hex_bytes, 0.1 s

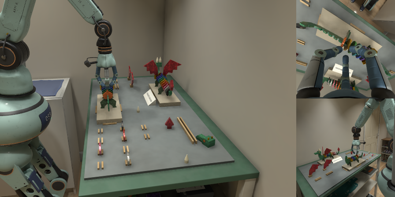R -185 369 1026, 1 100 -1, -18 1 98, 21, tips 0 -18 147, 17 10 147, -16 9 147. Base. Camera 514, 0 39 92, 100 -1 0

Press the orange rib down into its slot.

8087F8842800800800DCB800800800800800800800800800800800800
